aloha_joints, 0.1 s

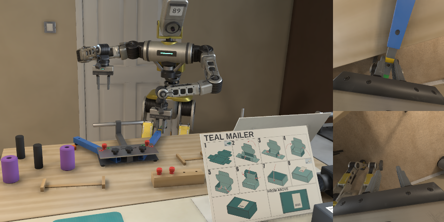R joints 58 74 -48 125 89 -104 34, 340 -309 213, 0 0 -100, 25 -97 0, 43. L joints 65 19 -86 86 67 -84 65, 436 41 25, -1 0 -100, -4 -100 0, 19. Torso joints 418. Base. Camera 2211 384 670, -94 -17 -28, -18 98 4
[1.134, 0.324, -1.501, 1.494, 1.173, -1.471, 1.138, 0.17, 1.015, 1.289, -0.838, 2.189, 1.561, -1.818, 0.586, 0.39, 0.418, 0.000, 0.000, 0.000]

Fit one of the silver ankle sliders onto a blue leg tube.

[1.156, 0.290, -1.502, 1.395, 1.196, -1.454, 1.076, 0.00, 1.014, 1.291, -0.838, 2.190, 1.561, -1.816, 0.586, 0.39, 0.418, 0.000, 0.000, 0.000]
